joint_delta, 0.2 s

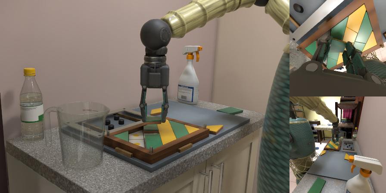R joints 128 10 73 116 -57 -69 -51, 486 170 91, -1 -1 -100, -58 -81 2, 43. Torso joints 476. Camera -199 655 339, 81 -54 -23, -54 -84 3

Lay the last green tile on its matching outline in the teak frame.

R484481503494483511473490 T502
